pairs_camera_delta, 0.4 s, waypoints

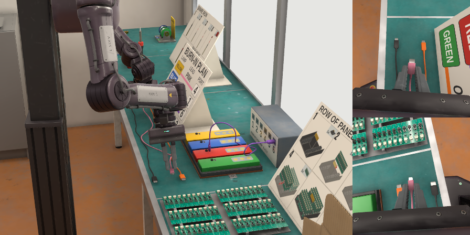R -16 148 1802, 14 99 -4, -99 14 -8, 11. L -130 -51 2271, -5 58 81, 99 -5 10, 15. Base. Camera 917, -1 -91 -41

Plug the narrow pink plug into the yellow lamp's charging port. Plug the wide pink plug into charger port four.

R: position x=+22 y=-33 z=-20 rotation rx=+17.3 ry=+17.6 rz=-4.4 grip=-11 | L: position x=+52 y=-11 z=-132 rotation rx=+0.2 ry=+20.7 rz=+9.3 grip=-15 | base forward=+0 left=+0 turn_left=+0.0
